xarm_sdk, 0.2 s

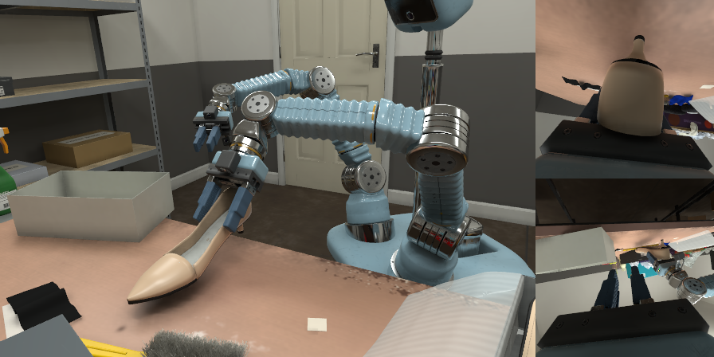R 583 -37 133, 38 84 -39, -91 40 -1, 24. L 593 325 86, 52 51 -68, -70 71 0, 57. Camera 633 965 370, -20 -93 -32, -97 22 -5
right.set_servo_cartesian([583.1, -37.2, 132.7, -178.8, 67.0, -112.8])
right.set_gripper_position(214)
left.set_servo_cartesian([593.4, 325.4, 85.8, -179.9, 46.8, -135.6])
left.set_gripper_position(512)

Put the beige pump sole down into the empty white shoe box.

right.set_servo_cartesian([551.4, -63.2, 129.0, -179.2, 66.6, -112.7])
left.set_servo_cartesian([593.3, 325.4, 86.4, -179.9, 47.1, -135.6])
left.set_gripper_position(424)
